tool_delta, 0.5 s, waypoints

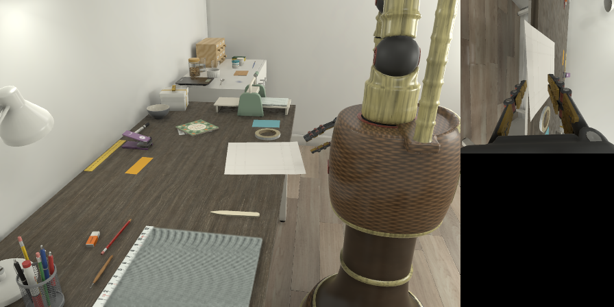R 313 637 1469, -89 45 -7, -45 -89 1, 50. Camera 693, -1 42 91, 100 3 0

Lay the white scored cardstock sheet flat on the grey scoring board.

R498471531490502501500
